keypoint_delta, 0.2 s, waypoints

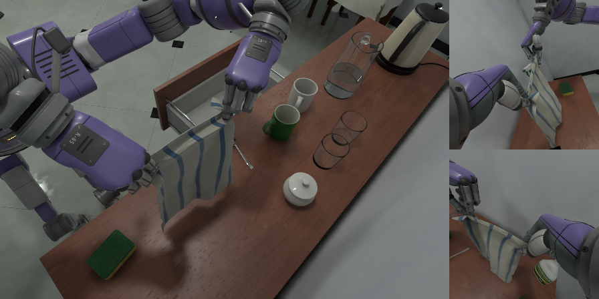R -86 370 182, 24 95 19, 82 -9 -57, 0, tips 12 43 124, 20 52 126, 6 45 63, -10 43 56. L 38 369 301, -18 95 -27, 28 31 91, 0, tips 14 -37 125, 17 -50 125, 7 -45 63, -10 -43 56. Camera 1545, 7 85 52, 100 -8 0

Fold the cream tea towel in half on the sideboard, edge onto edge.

R500500500t504513496i498486494m500500500r500500500 L500500500t503487496i502512496m500500500r500501500
